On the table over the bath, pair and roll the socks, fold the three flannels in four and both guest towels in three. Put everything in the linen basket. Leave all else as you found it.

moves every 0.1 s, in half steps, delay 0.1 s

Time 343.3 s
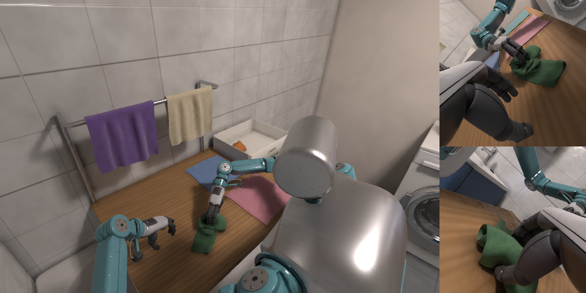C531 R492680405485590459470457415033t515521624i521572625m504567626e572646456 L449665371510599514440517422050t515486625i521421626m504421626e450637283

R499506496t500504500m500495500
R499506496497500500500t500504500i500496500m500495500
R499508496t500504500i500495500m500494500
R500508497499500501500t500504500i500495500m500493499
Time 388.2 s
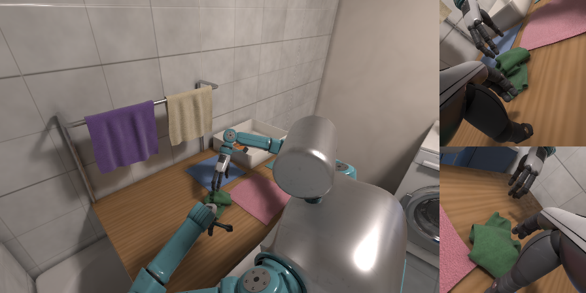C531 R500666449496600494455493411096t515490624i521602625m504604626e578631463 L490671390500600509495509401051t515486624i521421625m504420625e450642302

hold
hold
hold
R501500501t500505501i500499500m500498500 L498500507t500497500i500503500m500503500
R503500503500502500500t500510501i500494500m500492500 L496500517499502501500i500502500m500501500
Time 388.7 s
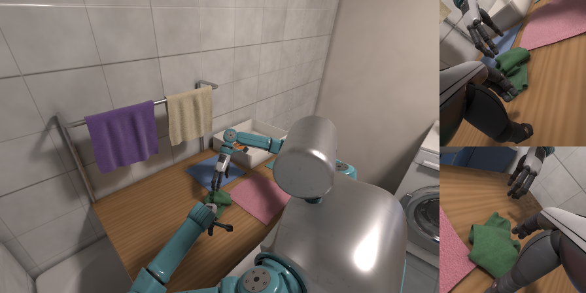C531 R500666449497600494454493412096t515491624i521601626m504604626e578631463 L489671391500600509495509401049t515486624i521421625m504421625e450642303

R508498506500504500500t500513501i500491500m500489500 L494500527497504500500t500493500i500504500m500502500
R511496509499506501500t500511500i500493499m500489500 L494502532497506500500t500499500i500501500
R514494509499506501500t500509499i500492499m500488500 L494504538499508501500t500496500i500503500m500503500
R515494508500506500500t500509500i500490500m500488500 L496506541500508500500t500501500i500499500m500501500
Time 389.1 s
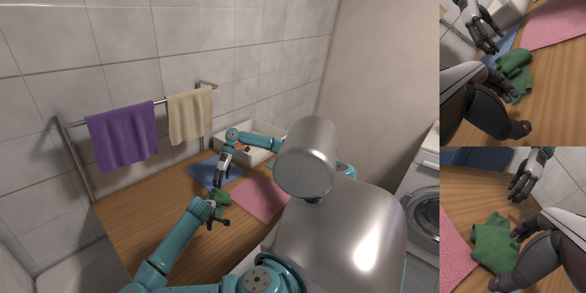C531 R502665450496600493451492413069t515506625i521590626m504590626e582631464 L488671397500600507491507401042t515481624i521424625m504423625e450642309

R518492511500506500500t500504500i500489500m500490500 L498508540499508499500i500499500
R521492511497506500500t500504500i500496500m500495500 L498508540497508500500
R523490511497508500500t500503500i500497500m500497500 L501510540499508501500
R523488511499508501500t500503500i500498500 L502510538499508501500
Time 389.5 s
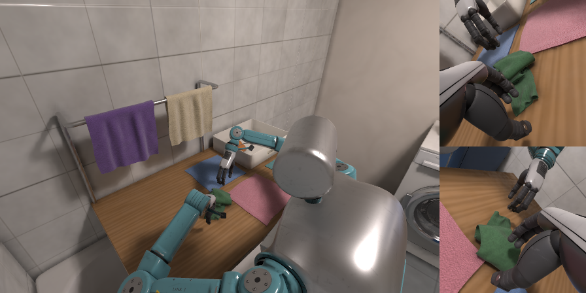C531 R507663452495600493446491416054t515512625i521581626m504580626e587631465 L488673406501600505485505401043t515482624i521424625m504424625e451643317

R526486511499510501500t500501500i500497500m500498500 L505514536499508501500e507496534
R529484512499512501500t500506499i500494499m500497499 L507518534499508501500
R531484510499514501500t500501500i501500500m500500499 L508522533497508500500
R531484507499514501500i500502500m500501500 L508524530499508499500
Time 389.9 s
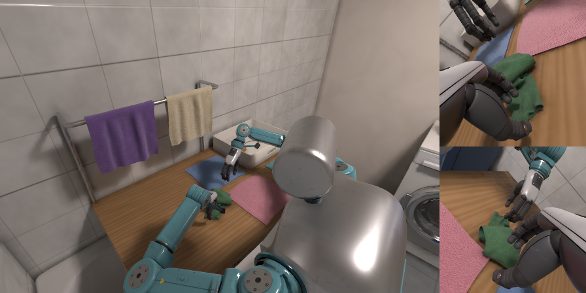C531 R513660455493599492439490421046t515516624i521577625m504578625e595630466 L489677414501600503479503402043t515482624i521424625m504424625e453643324

R528488504497512500500 L506526524
R524490503499512499500i500501500 L505526517
R517494501500510500500 L501520510
R511496501500506500500 L503514506
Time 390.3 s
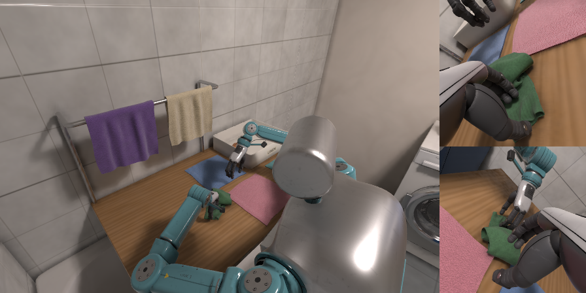C531 R518658455493599492433489427050t515514625i521579625m504579625e603629467 L490682417501600503477503403043t515482624i521424625m504424625e455645327

L501508504
hold
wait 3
L499502499t500496500i500504500m500504500
Li500505500m500505500
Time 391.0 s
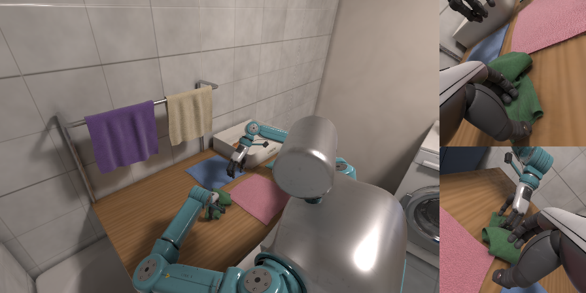C531 R518658455493599492432489428050t515514625i521579625m504579625e603629467 L491683418501600503477503403043t515482624i521424625m504424625e456645327

L499502496t500496500i500505500m500505500
Lt500496500i500505500m500505500
Li500505500m500505500
L500502497t500497500i500505500m500505500
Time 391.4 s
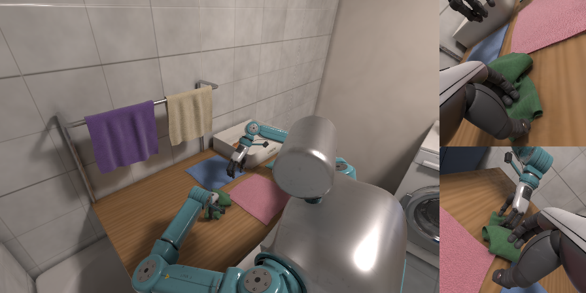C531 R518658455493599492432489428050t515514625i521579625m504579625e603629467 L490683417501600503477504403033t515478624i521430625m504430625e456646327

L499502496t500496500i500505500m500505500
Li500505500m500505500
Lt500496500i500505500m500505500
L500502497t500496500i500506500m500505500
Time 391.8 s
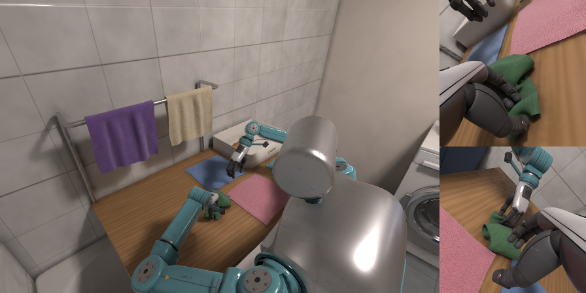C531 R518658455493599492432489428050t515514625i521579625m504579625e603629467 L490683417501600503477504403023t515474624i521436626m504436625e455646326

L499502496t500496500i500506500m500505500
L499502496t500496500i500506500m500505500
Lt500496500i500506500m500505500
L500502497t500496500i500507500m500505500
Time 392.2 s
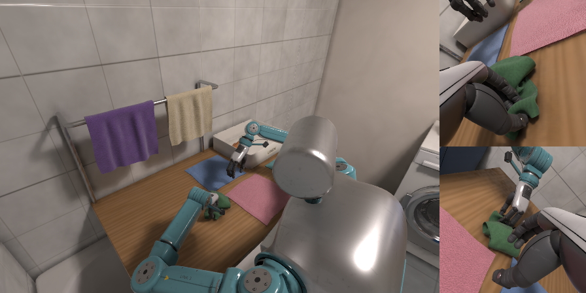C531 R518658455493599492432489428050t515514625i521579625m504579625e603629467 L490683416501600504477504403012t515470624i521442626m504442625e455646326

L499502496t500496500i500507499m500505500
Lt500495500i500508498m500506500
Lt500495500m500506500
L499502499t500494500m500506500
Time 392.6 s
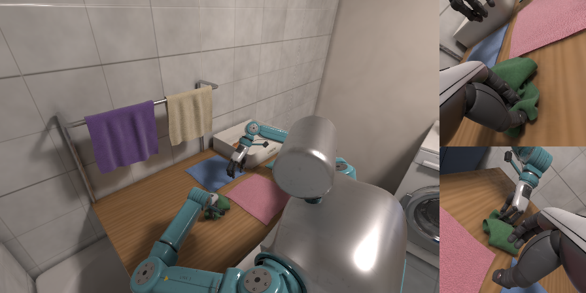C531 R518658455493599492432489428050t515514625i521579625m504579625e603629467 L490683416501600503477504403002t515466625i522449626m504449626e455646325

Lt500496499i499503499m500502499
Lt500492498i499505499m500502499
Lt501488496i499508497m501504498
Lt501487496i499509497
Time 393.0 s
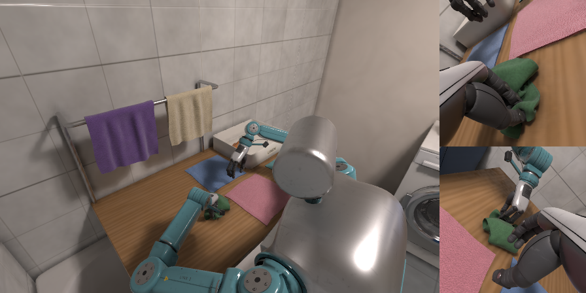C531 R518658455493599492432489428050t515514625i521579625m504579625e603629467 L490683416501600503477504403000t515466625i521450626m504451626e455646325

Lt501486496
Lm500504498
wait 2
L497498494501502501500
L494494487503502500500
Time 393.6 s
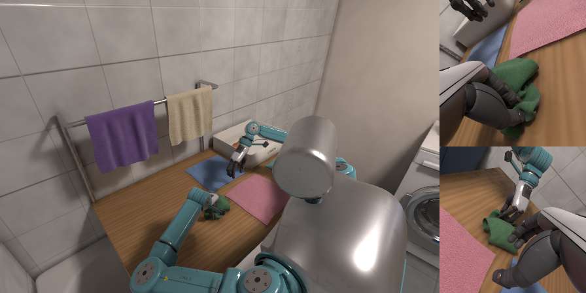C531 R518658455493599492432489428050t515514625i521579625m504579625e603629467 L490683415501600504476504403000t515466625i522450625m504452626e455645325

L487490477506504497500
L483486469509506498500
L478488463507506499500
L475490460504506499500
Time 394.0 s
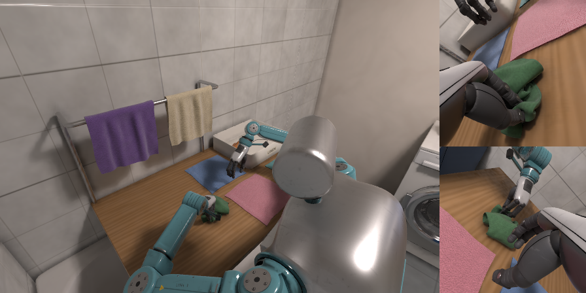C531 R518658455493599492432489428050t515514625i521579625m504579625e603629467 L486680409502600508473509404000t515466625i522450625m504452626e452645316

L472492460503506497500
L472496460503506497500
L472498460501506499500
L472496460503506500500
